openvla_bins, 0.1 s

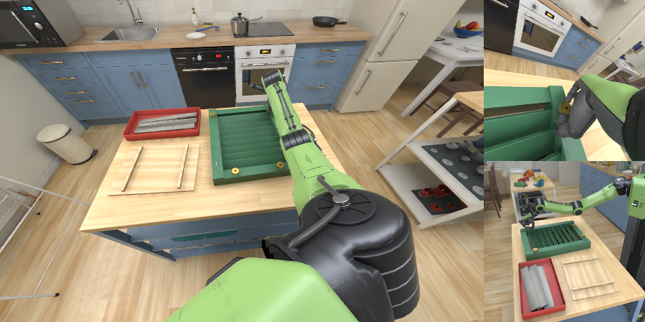R 154 -257 821, 0 62 79, 50 -68 53, 15, tips 19 26 106, 18 69 108, 6 44 72, -10 41 64. Base. Head -35 52. Camera 540, 0 -62 -79

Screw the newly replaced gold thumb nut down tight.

128 128 128 128 128 128 33 124 129 128 132 126 128 128 128 128 128 128 128 128 128 128 128 128
